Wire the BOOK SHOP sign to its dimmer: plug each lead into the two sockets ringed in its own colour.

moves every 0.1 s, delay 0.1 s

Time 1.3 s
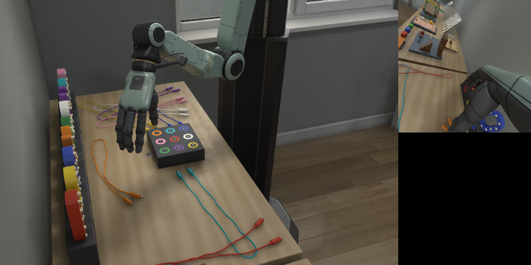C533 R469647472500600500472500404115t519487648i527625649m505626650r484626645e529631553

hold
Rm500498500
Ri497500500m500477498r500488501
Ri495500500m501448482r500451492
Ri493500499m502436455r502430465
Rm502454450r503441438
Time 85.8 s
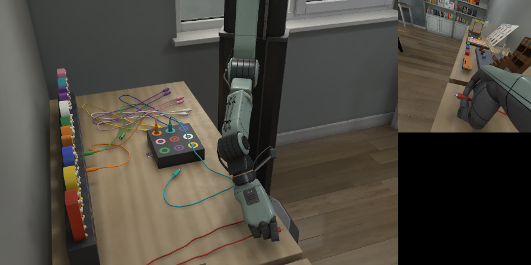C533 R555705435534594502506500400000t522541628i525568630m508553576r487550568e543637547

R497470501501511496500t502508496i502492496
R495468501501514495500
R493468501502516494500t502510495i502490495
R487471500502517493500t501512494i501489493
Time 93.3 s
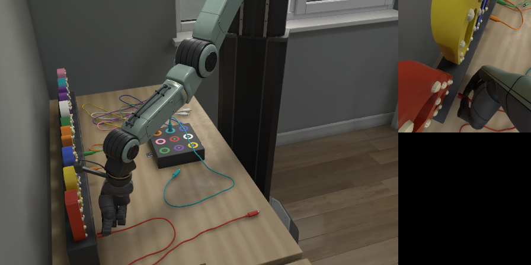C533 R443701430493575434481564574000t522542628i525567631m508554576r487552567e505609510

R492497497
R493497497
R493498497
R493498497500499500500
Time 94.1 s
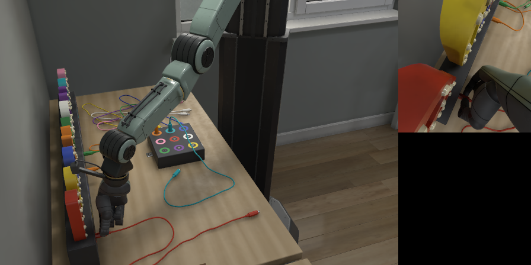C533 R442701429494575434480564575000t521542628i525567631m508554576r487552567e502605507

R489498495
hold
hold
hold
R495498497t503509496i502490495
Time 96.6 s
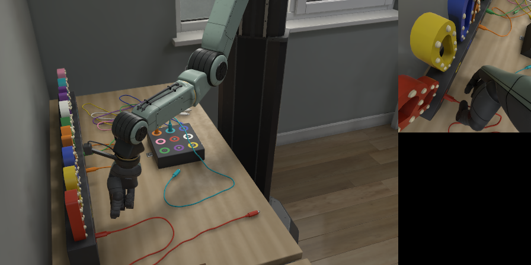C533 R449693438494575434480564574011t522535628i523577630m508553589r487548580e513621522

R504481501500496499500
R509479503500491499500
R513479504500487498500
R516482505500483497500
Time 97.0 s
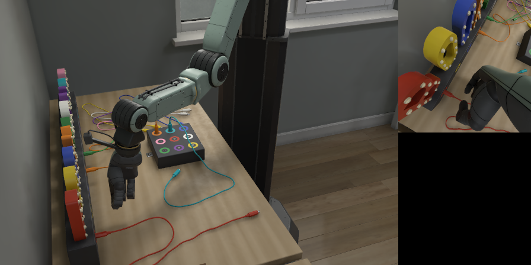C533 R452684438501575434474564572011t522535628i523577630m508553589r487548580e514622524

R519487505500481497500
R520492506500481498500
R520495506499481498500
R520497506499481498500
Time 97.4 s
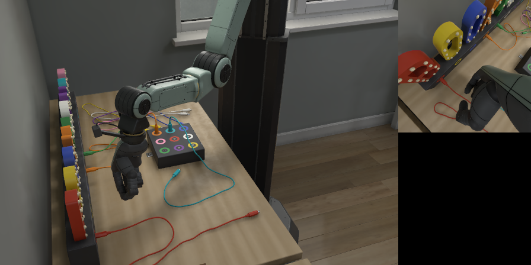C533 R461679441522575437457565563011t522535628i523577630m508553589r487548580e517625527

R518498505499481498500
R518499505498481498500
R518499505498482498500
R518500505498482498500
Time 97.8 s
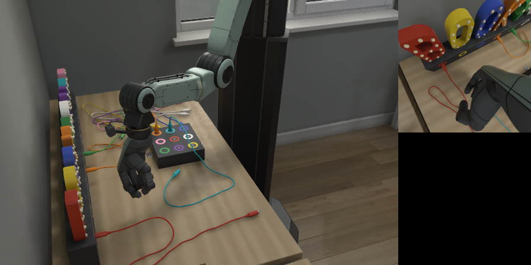C533 R470678443541572444443568547011t522535628i523577630m508553589r487548580e519628531

R517500505497481498500
R516500505497481499500
R516500504497482499500
R517500504497482499500
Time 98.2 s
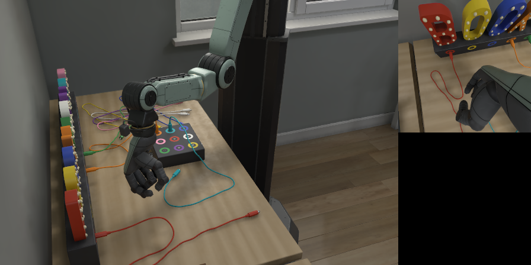C533 R478678446556570456434570526011t522535628i523577630m508553589r487548580e521629534

R516500504496482499500
R516500504496482499500
R515500504496482499500
R516501504495482500500
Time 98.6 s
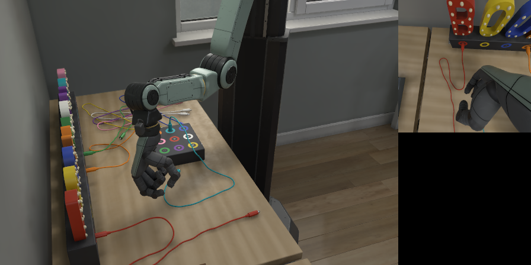C533 R486678448568567469431572503011t522535628i523577630m508553589r487548580e522630536

R516501504495482500500
R516501503495482500500
R516500503494482500500
R515501504494482500500
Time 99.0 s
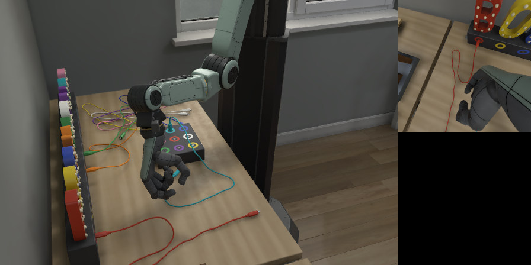C533 R494678450574565484433571478011t522535628i523577630m508553589r487548580e523631538

R515501503494482500500
R516502503494483500500
R516503504494483500500
R516502504493483500500
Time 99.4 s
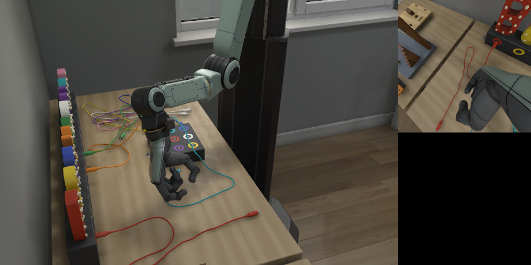C533 R501679452576565498442567455011t522535628i523577630m508553589r487548580e525632539

R516502503492483501500
R516503503492483501500
R516503504492483501500
R516504504492484501500
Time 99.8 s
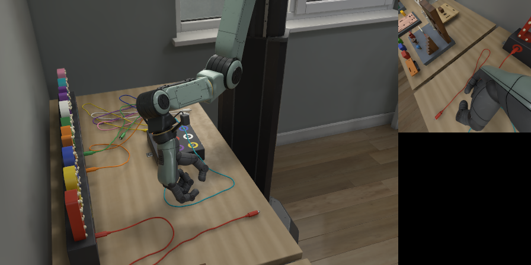C533 R508680454574567511455560433011t522535628i523577630m508553589r487548580e527633541

R517504503492484501500
R517505503492484501500
R517505504491484501500
R517506504491484501500
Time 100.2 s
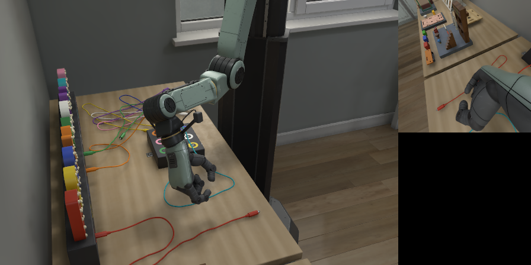C533 R515682456568570520473550417011t522535628i523577630m508553589r487548580e529634542

R517507504490484501500
R517507504490484501500
R517508504490485502500
R517510504490485502500
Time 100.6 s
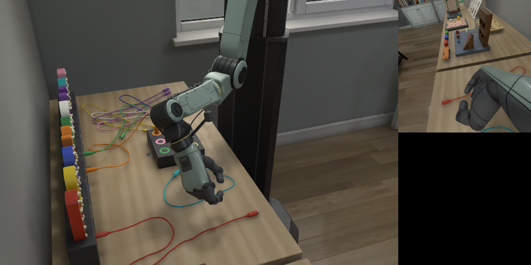C533 R522685458561575525494536407011t522535628i523577630m508553589r487548580e532635545

R517511504489485502500
R518511504489485502500
R519513505489486502500
R519514504489486502500
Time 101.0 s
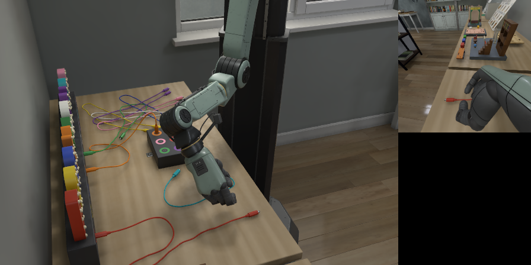C533 R530691460552582525515520403011t522535628i523577630m508553589r487548580e535636548

R520515504488486502500
R519517505488486502500
R516518505490489501500
R511517503493492501500
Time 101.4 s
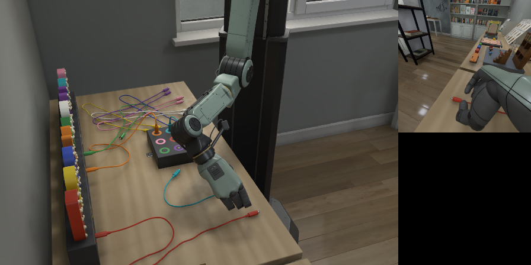C533 R538698461543588521536505407011t522535628i523577630m508553589r487548580e538637551

R505515502496496501500
R501512500
R500508500
R500503500
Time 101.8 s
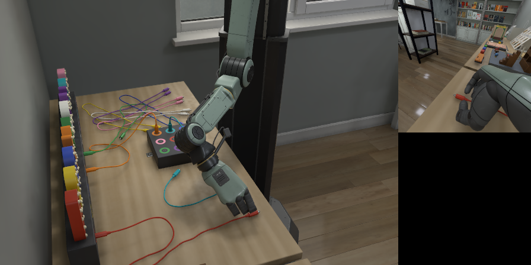C533 R540704462542589519540500409011t522535628i523577630m508553589r487548580e538637552

hold
hold
R500500500
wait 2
R504502498
R508505496
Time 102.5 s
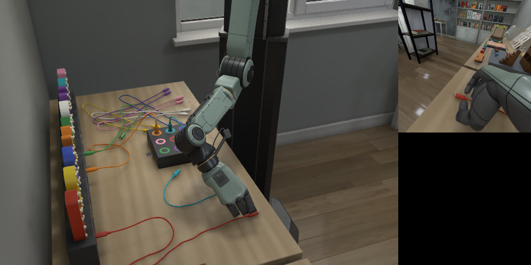C533 R540705462542589519540500408011t522535628i523577630m508553589r487548580e538637551

R509508494
R508510494499500500500
R506512496
R503511498
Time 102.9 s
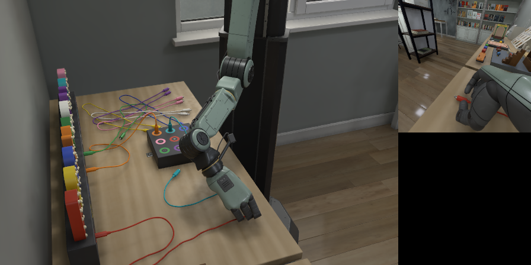C533 R543708460542589519540500409011t522535628i523577630m508553589r487548580e538637550

R501510499
R500509500
R500507500
R500505500
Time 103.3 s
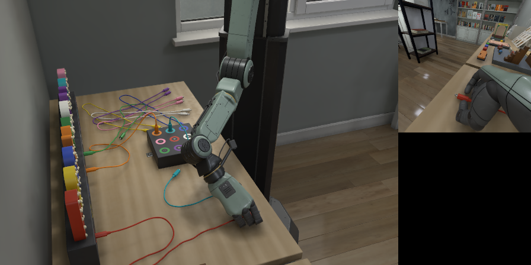C533 R544713459542589518540500409011t522535628i523577630m508553589r487548580e538637548

hold
hold
Rt499501501
Rt499503500i500497500
Rt499505500i501495500
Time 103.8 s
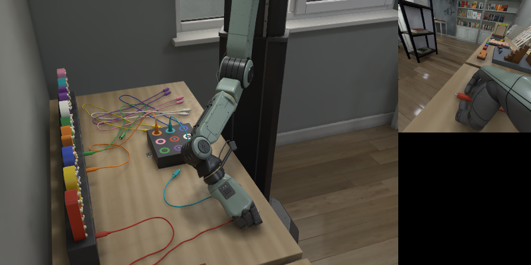C533 R544713459542589518540500408011t523535628i523577630m508553589r487548580e538636548

hold
Ri501496500
Ri500496501
Rt499501501i500496501
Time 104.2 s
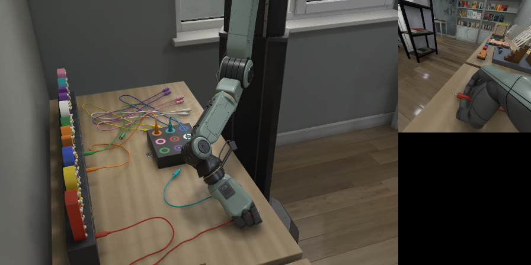C533 R544714459542589518540500408004t523539628i525571630m508553589r487548580e538637548

Rt499502501i500495500
Rt499501499i500497498
Rt500509496i502491495m500500497r500500497
Rt501515492i503486491m500500496r500500496
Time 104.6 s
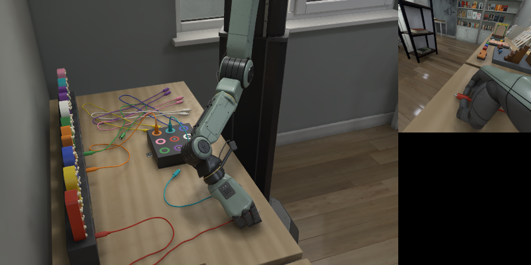C533 R544713459542589518540500408002t523540628i524568630m508553589r487548580e538637548

Rt501517492i503485491
Rt501518492i503484491m500500496r500500496
R500500501m500500496
R501498501m500500496r500500497
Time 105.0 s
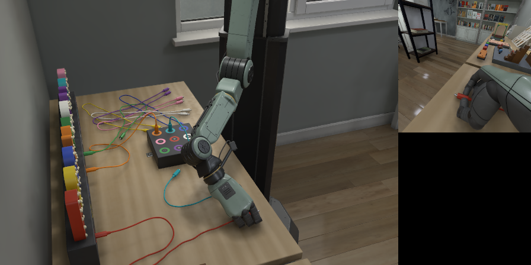C533 R544714459542589518540500408000t523542628i525567630m508553584r487548574e538637548

R501496500t502517491i503483490m500500496r500501497
R500493500t501513493i502486492m500500496r500501497
R499489500t501509496i502490495r500501497
R500486500t501507497i499492496m500500497r500501497
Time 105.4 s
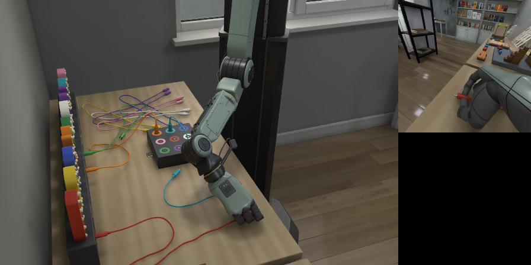C533 R544711459542589518540500408000t523541628i529567631m508553579r487549571e538637549

R500481500501500501500m500501497
R500476501502502503500t502508496r500501498
R499470501503505505500t502510495i502491495r500502499
R499464503504507508500t502512494i502489494
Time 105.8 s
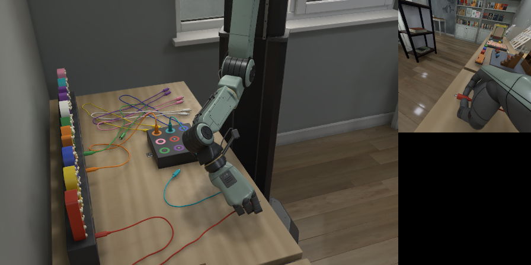C533 R544702459539590519538503407000t523541628i525567631m508554575r487551568e540637552

R498460504505509510500t502514493i502488493
R497459505506510511500t502515492i502486492
R493462509507511512500t503517491i504485491
R488469515507511513500t503518490i502483489
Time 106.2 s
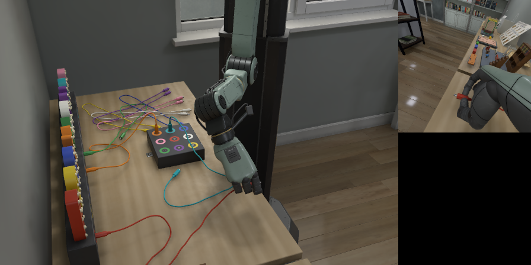C533 R542685461527594521523515404000t523541628i530567631m508554575r487552567e543638558

R484476521507511513500
R482483525507511513500i503484490
R481488526507511513500
R480491526508510513500
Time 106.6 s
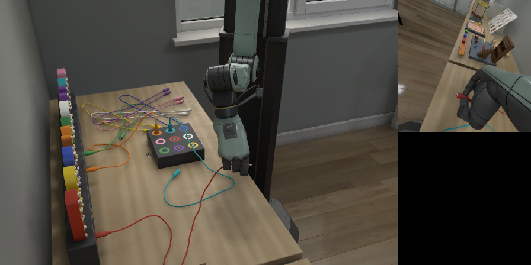C533 R534675471513596526501526404000t523542628i526567631m508554575r487552567e545639563

R480493525508510513500
R481496525508511514500
R481497525508511514500
R481497525508511513500
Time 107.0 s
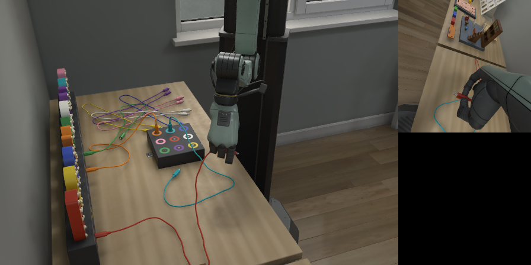C533 R525672483500593536479535409000t523542628i527567631m508554575r487552567e547639568

R481499525508511513500
R481500525507510514500
R481500524507510514500
R482500525508511514500
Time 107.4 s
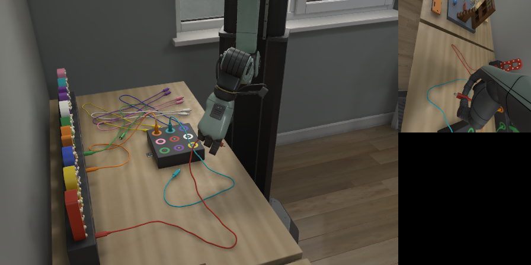C533 R517670495489588546457537418000t523542628i527567631m508554575r487552567e548639572

R482501525508511514500
R481501524508511513500
R481501525508511513500
R481501525508511514500
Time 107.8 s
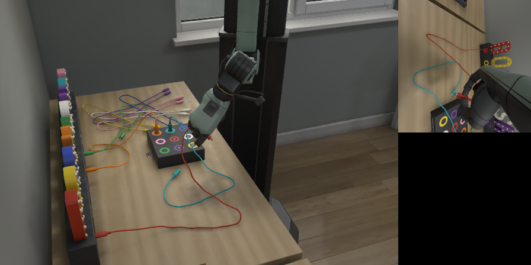C533 R509670505482581556439535429000t523542628i527567631m508554575r487552567e549639576

R481502525508511514500
R480501525508510513500
R480501526508510513500
R480502527507511514500
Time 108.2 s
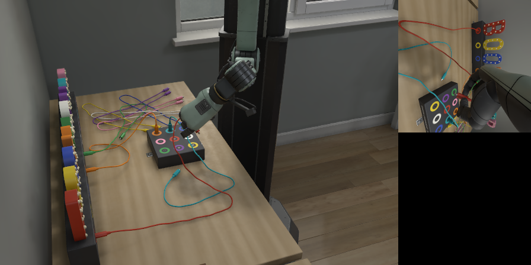C533 R500669518478569569420527447000t523542628i527567631m508554575r487552567e549639579

R479503528507511514500t504518490i501484490
R478503528508511513500
R478507529508511513500
R478513529508511513500
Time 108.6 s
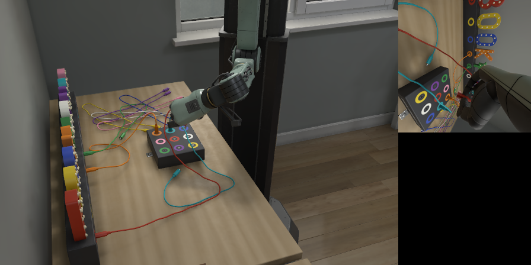C533 R491670531478557579408514464000t524542628i526567631m508554575r487552567e550638581

R481522526508510513500t501519490i503482489
R487533520507510513500
R492537517506509512500
R495533518505507509500
